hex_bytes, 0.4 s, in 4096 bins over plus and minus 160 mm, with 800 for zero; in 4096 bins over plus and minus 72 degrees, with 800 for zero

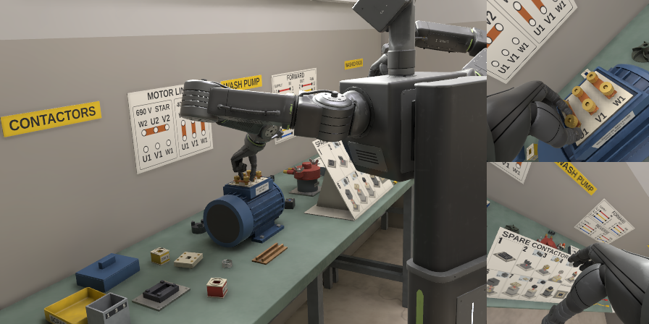R 442 167 1618, 0 100 0, -50 0 86, 81, tips 13 -10 103, 18 89 104, 3 90 105, -11 90 102, -24 88 86. L -15 401 1460, 2 100 0, 78 -2 -62, 13, tips 13 -22 104, 13 -57 106, 6 -38 61, -8 -33 54, -18 -33 48. Base. Camera 599, -2 23 97, 100 7 0

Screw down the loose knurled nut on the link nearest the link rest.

7E88058078008008000008008008008008008008008008008008008008008008007D87ED7EC8207F733CD8C80080080080080080080080880C80080080C7FE80080C800800800
